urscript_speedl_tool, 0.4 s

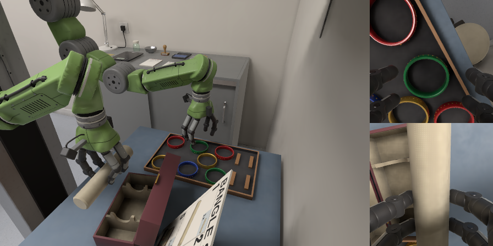R -201 395 404, 0 100 0, -94 0 33, 32, tips 18 -24 145, 18 25 146, -18 25 146, -18 -24 145. L 50 474 676, 0 100 0, 78 0 62, 75, tips 18 46 146, 18 -45 147, -18 -45 147, -18 45 147. Base. Camera 536, -1 53 85, 100 1 0

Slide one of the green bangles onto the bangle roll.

speedl(in_tool([0.000, 0.000, 0.000, 0.00, 0.00, 0.00]), a=5) # right
rq_move(219) # right
set_thumb([0.000, 0.000, 0.000]) # right
set_index([0.000, 0.000, 0.000]) # right
set_middle([0.000, 0.000, 0.000]) # right
set_ring([0.000, 0.000, 0.000]) # right
speedl(in_tool([-0.008, -0.003, 0.018, -0.01, -0.01, 0.67]), a=5) # left
rq_move(101) # left
set_thumb([0.000, 0.000, 0.000]) # left
set_index([0.000, 0.000, 0.000]) # left
set_middle([0.000, 0.000, 0.000]) # left
set_ring([0.000, 0.000, 0.000]) # left
set_base([0.000, 0.000, 0.000])
